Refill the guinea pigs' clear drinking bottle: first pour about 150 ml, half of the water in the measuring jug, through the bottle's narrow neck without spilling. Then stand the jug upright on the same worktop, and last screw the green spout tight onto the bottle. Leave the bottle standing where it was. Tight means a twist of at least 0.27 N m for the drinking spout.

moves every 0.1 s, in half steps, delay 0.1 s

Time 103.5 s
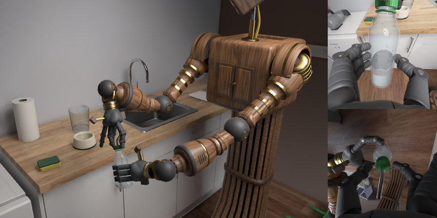C522 R452644512522589459438545565045t500468645i523603629m500531646r477600631e496629588 L459667501427539557566517573049t500534644i523467646m500467646r477468647e571625514

hold
hold
R503498503 L501496502
R504498501 L502498499
R505498497
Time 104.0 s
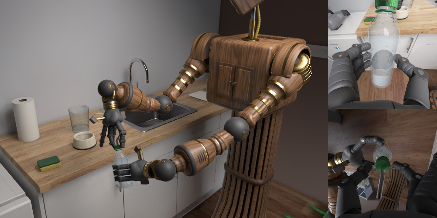C522 R453644512522589459439545565045t500468645i523603629m500531646r477600631e496629589 L459667502427539557566518573049t500534644i523467646m500467646r477468647e571625514

hold
hold
hold
L501496502
R499498504t500501500m500498500r500502498
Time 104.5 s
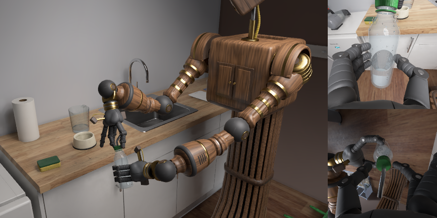C522 R453644512522589459439545565045t500468645i523603629m500531646r477600631e496629589 L459667501427539556566517573049t500534644i523467646m500467646r477468647e571625514

R493500502t500507499i500497502m500489498r500501499 L500498502
R492500500t500502500i500499500m500497500r500502498
Rt500509498i500497502m500488497r500501499
R501498502t500500501i500502498m500503501r500504496
Ri500501499m500504501r500504496
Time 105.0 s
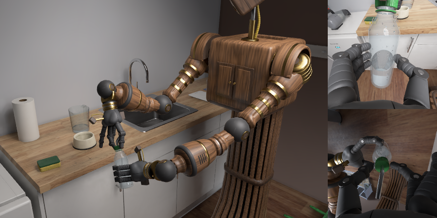C522 R452644511522589459438545565031t500473644i523600631m500522645r477599633e496629589 L459667501427539556566517573049t500534644i523467646m500467646r477468647e571625514

R500498502t500497501m500507502r500504496 Lt500479495r500514496
Rm500503501r500502498
hold
Ri500502499
Rr500502498
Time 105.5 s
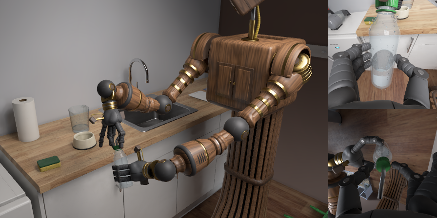C522 R452644512522589459439545565040t500471645i523601630m500528647r477598633e496629589 L458667501427539557566517573049t500535644i523467646m500468646r477469646e571624514

R500500498i500501500 L504498499
hold
Rr500503498
hold
Rr500504497
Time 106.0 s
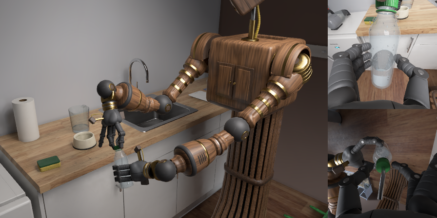C522 R451644511522589459439545565040t500471645i523603629m500528647r477598634e496629589 L459667501427539557566517573049t500535644i523468646m500468646r477469646e571625514

Rr500504496
R501500502
R505498505r500503497
R503498505r500502498 L501496502
R502498499 L500498498
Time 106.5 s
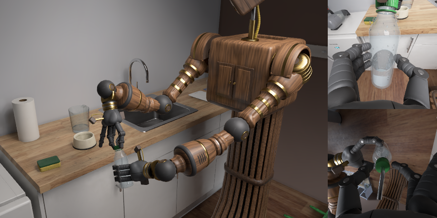C522 R452644512522589459439545565040t500471645i523603629m500528647r477599633e496629589 L459667501427539557566517573049t500535644i523468646m500468646r477469646e571625514

R501500496
hold
Rr500502498
hold
R501496502 L501496502
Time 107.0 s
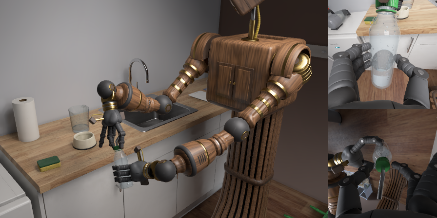C522 R452645512522589459439545565040t500471645i523603629m500528647r477597634e496629589 L459667501427539556566517573049t500535644i523468646m500468646r477469646e571625514

R499498504
Rt500505500m500494500r500506494 L500498502
hold
R502498500t500505500m500494500
Rt500505500m500494500
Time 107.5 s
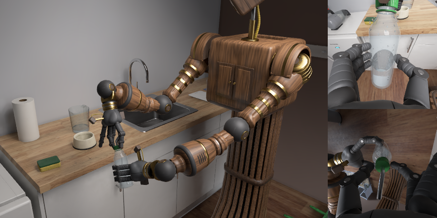C522 R451645512522589459439545565032t500474645i523603629m500524647r477597634e496629589 L458667501427539556566517573049t500535644i523468646m500468646r477469646e571625514

Rt500505500m500498500
R501498502t500504499m500493498 L501498502
Rt500513496i500497503m500479492r500502498
R498500501t500521491i500494505m500467484r500499501 L498498501
Rt500524489i500492506m500464481r500496503
